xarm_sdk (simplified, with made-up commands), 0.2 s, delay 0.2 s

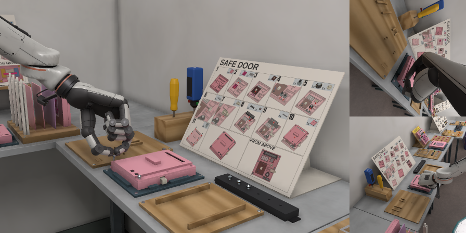R 361 -387 40, -47 -30 -83, 54 -84 0, 0, tips 25 55 154, 26 77 158, 9 62 97, -14 58 86, -31 57 78. Base. Camera -509 -517 362, 97 -2 -25, -2 -100 1
arm.set_servo_cartesian([360.6, -387.2, 40.1, -179.8, 33.5, 32.8])
arm.set_gripper_position(0)
arm.move_thumb(24.6, 55.1, 154.3)
arm.move_index(26.1, 76.8, 157.5)
arm.move_middle(9.3, 62.2, 97.2)
arm.move_ring(-13.9, 58.2, 86.1)
arm.move_little(-30.7, 56.7, 78.2)
base.move(0.0, 0.0, 0.0)

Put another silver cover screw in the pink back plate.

arm.set_servo_cartesian([358.8, -391.3, 36.3, -180.2, 31.7, 32.5])
arm.move_thumb(24.8, 56.9, 153.4)
arm.move_index(26.3, 74.5, 156.4)
arm.move_middle(9.2, 62.3, 97.1)
arm.move_ring(-14.0, 58.4, 85.9)
arm.move_little(-30.3, 56.7, 78.1)
base.move(0.1, 0.2, 0.0)
